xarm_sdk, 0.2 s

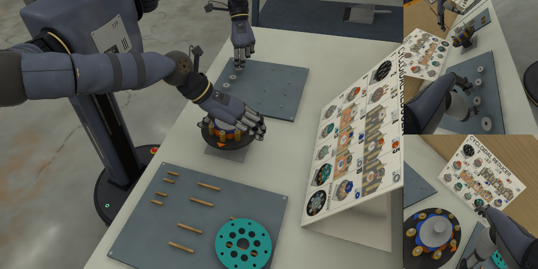R 563 -90 129, 1 3 -100, 95 31 2, 96, tips 15 -30 112, 21 123 112, 4 123 114, -12 123 111, -29 119 91. L 391 294 44, 0 0 -100, -58 82 0, 30, tips 15 -25 124, 24 -69 125, 6 -69 125, -10 -40 66, -21 -39 60. Base. Camera 830 -571 707, -41 55 -73, 85 51 -9
right.set_servo_cartesian([563.3, -89.9, 128.9, 179.1, -1.7, 108.3])
right.set_gripper_position(850)
right.move_thumb(15.1, -30.3, 111.7)
right.move_index(21.1, 123.5, 112.3)
right.move_middle(4.2, 123.0, 114.3)
right.move_ring(-12.5, 122.7, 111.0)
right.move_little(-28.9, 118.8, 90.6)
left.set_servo_cartesian([391.2, 294.3, 43.6, -180.0, 0.0, -144.8])
left.set_gripper_position(262)
left.move_thumb(14.9, -24.6, 124.1)
left.move_index(23.6, -69.3, 125.3)
left.move_middle(6.3, -68.9, 125.0)
left.move_ring(-10.1, -40.0, 66.0)
left.move_little(-21.4, -39.1, 59.8)
base.move(0.0, 0.0, 0.0)

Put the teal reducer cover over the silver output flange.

right.set_servo_cartesian([580.0, -115.5, 123.7, 179.3, -1.2, 99.3])
right.move_thumb(15.1, -29.3, 112.7)
right.move_index(21.1, 122.5, 112.3)
right.move_middle(3.2, 123.0, 114.3)
right.move_ring(-12.5, 122.5, 111.1)
right.move_little(-28.8, 118.7, 90.7)
left.set_servo_cartesian([391.3, 294.0, 43.6, -180.0, 0.1, -144.9])
left.set_gripper_position(264)
left.move_thumb(15.0, -24.4, 124.2)
left.move_index(23.6, -69.3, 125.6)
left.move_middle(6.4, -68.7, 124.9)
left.move_ring(-10.1, -39.6, 66.0)
left.move_little(-21.1, -39.5, 59.7)
base.move(0.1, 0.0, 0.0)
